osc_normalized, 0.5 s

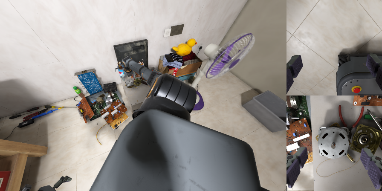R 468 -632 117, 15 -16 -98, -71 -70 0, 92. L 423 216 92, 0 0 -100, 0 -100 0, 106. Camera 81 -68 787, 22 -53 -82, -92 -39 0

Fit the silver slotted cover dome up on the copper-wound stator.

[-0.083, 0.087, 0.138, -0.003, -0.001, -0.002, -0.73, 0.000, 0.000, 0.000, 0.000, 0.000, 0.000, -1.00]
